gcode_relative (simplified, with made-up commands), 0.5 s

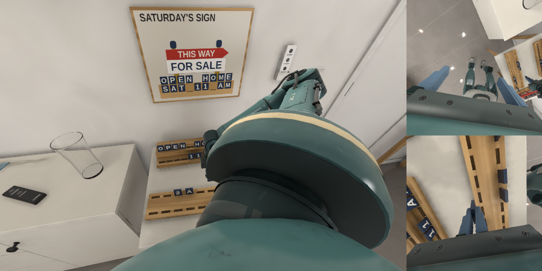R 235 -398 114, -1 -1 -100, -63 78 0, 7. L 383 164 541, 0 0 -100, 0 -100 0, 110. Base. Head -58 40. Camera 74 -72 649, 41 -65 -64, -85 -53 0

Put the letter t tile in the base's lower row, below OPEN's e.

T1 G91 G1 X115.8 Y-4.7 Z-8.8 A-2.6 B3.4 C1.1 S0.0
